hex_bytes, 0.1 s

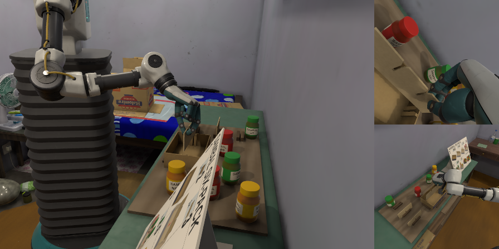R 12 325 800, 2 93 -38, 98 -8 -16, 0, tips 15 40 124, 23 53 125, 7 53 125, -10 42 56, -22 41 51. Base. Camera 450, 1 36 93, 100 -4 0

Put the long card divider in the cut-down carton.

80180C8007FA7E17C2FFF800800800800800800800800800800800800800800800800800800
